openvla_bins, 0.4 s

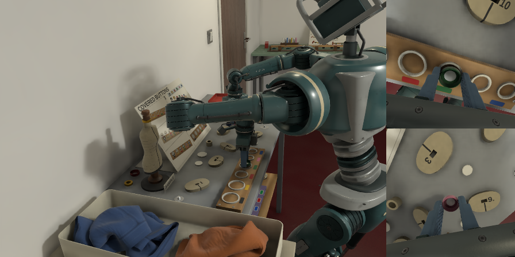R 195 -36 1477, 7 91 40, 88 -25 40, 28. L 197 124 1223, 7 91 40, 29 -41 87, 37. Base. Camera 661, -8 -91 -40

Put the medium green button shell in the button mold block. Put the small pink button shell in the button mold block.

128 128 128 128 128 128 0 128 131 129 126 128 128 109 128 128 128
